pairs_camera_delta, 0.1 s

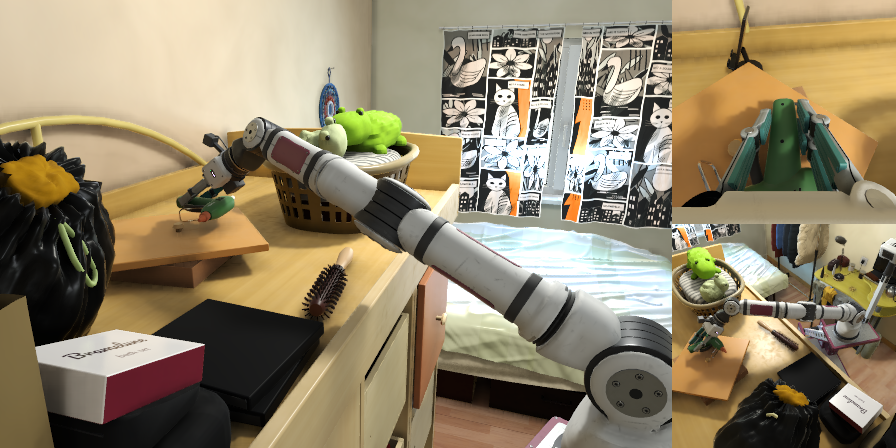R -320 -60 1175, -73 44 52, 46 -25 85, 32. Camera 402, -1 -96 -29

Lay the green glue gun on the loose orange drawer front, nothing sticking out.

position x=+0 y=+11 z=+3 rotation rx=-0.5 ry=+0.0 rz=-0.1 grip=-9
